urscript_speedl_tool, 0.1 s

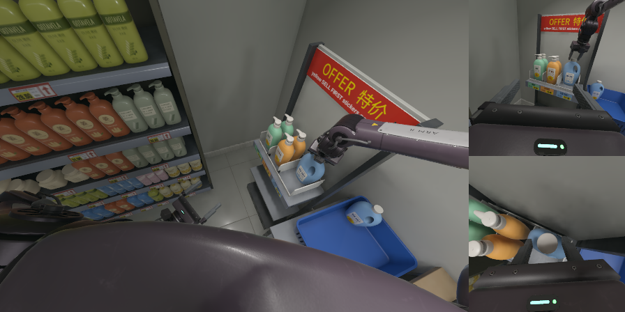R 379 579 376, 32 87 37, 75 0 -66, 60. L -102 586 206, 73 0 68, 68 0 -73, 110. Base. Camera 1019, 0 84 55, 100 0 0

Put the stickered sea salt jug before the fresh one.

speedl(in_tool([0.016, 0.002, -0.121, 0.00, 0.00, 0.00]), a=5) # right
rq_move(117) # right
speedl(in_tool([0.000, 0.000, 0.000, 0.00, 0.00, 0.00]), a=5) # left
rq_move(0) # left
set_base([0.000, 0.000, 0.00])
